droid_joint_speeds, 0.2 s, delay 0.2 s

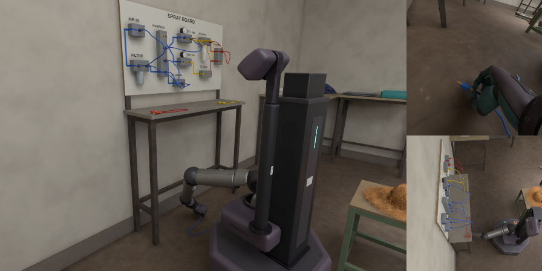R joints -20 99 -38 56 -1 44 151, 611 -145 25, 33 -21 -92, -55 -84 0, 0, tips 17 37 106, 19 53 108, 6 45 63, -10 41 57, -22 41 52. Torso joints 107. Base. Camera -502 873 996, 71 -66 -25, -68 -74 2

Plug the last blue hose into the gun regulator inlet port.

[0.05, -0.47, 0.18, 0.60, 0.04, -0.46, -0.35, 1.00, 0.000, 0.000, 0.000, 0.000, 0.000, 0.000, 0.000, 0.000, 0.000, 0.000, 0.000, 0.000, 0.000, 0.000, 0.000, 0.001, 0.000, 0.000, 0.00]
